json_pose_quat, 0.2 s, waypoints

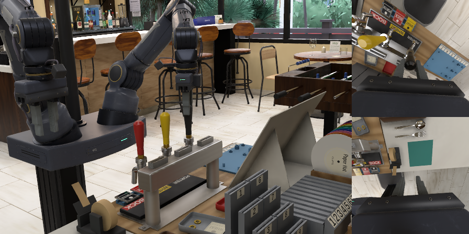R 430 -412 312, 0 0 -100, 0 -100 0, 30. L 477 69 260, 0 0 -100, -43 90 0, 29. Base. Camera 1292 -952 579, -63 74 -25, 77 64 -4
{"right": {"position": [0.430, -0.412, 0.312], "rotation": [0.001, 1.000, 0.001, -0.001], "gripper": 0.030}, "left": {"position": [0.477, 0.069, 0.260], "rotation": [0.002, 0.223, -0.975, -0.001], "gripper": 0.029}, "base": [0.000, 0.000, 0.000]}

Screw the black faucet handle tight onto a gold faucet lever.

{"right": {"position": [0.431, -0.412, 0.311]}, "left": {"position": [0.477, 0.068, 0.259], "rotation": [0.002, 0.212, -0.977, -0.002], "gripper": 0.041}}
